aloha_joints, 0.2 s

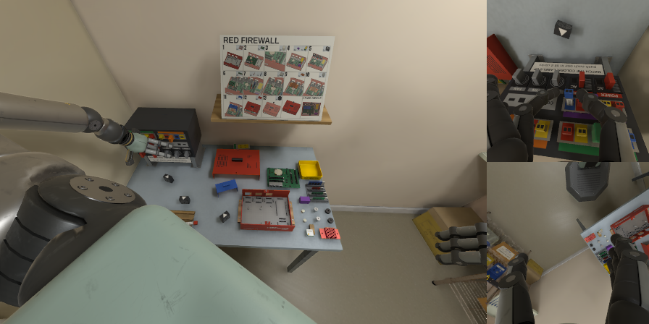R joints 152 53 -126 131 -81 37 70, 384 -271 1329, -1 0 -100, 0 100 0, 126, tips 0 -75 145, 23 74 147, 0 74 147, -23 74 147. L joints 34 111 -79 98 -18 4 25, 353 712 1063, 44 14 -89, -43 90 -7, 26, tips 0 23 146, 23 -102 130, 0 -21 147, -23 -99 132. Torso joints 932. Base. Camera 118 45 1655, 53 36 -76, 56 -83 0
[0.586, 1.929, -1.378, 1.715, -0.315, 0.071, 0.430, 0.20, 0.000, 0.023, 0.146, 0.023, -0.102, 0.130, 0.000, -0.021, 0.147, -0.023, -0.099, 0.132, 2.657, 0.926, -2.198, 2.290, -1.414, 0.643, 1.214, 1.00, 0.000, -0.075, 0.145, 0.023, 0.074, 0.147, 0.000, 0.074, 0.147, -0.023, 0.074, 0.147, 0.932, 0.000, 0.000, 0.000]

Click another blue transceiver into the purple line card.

[0.590, 1.959, -1.476, 1.806, -0.143, -0.025, 0.368, 0.20, 0.000, 0.023, 0.145, 0.023, -0.102, 0.129, 0.000, -0.021, 0.147, -0.023, -0.104, 0.128, 2.655, 0.921, -2.196, 2.289, -1.411, 0.644, 1.218, 1.00, 0.000, -0.075, 0.145, 0.023, 0.074, 0.147, 0.000, 0.074, 0.147, -0.023, 0.074, 0.147, 0.932, 0.000, 0.000, 0.000]
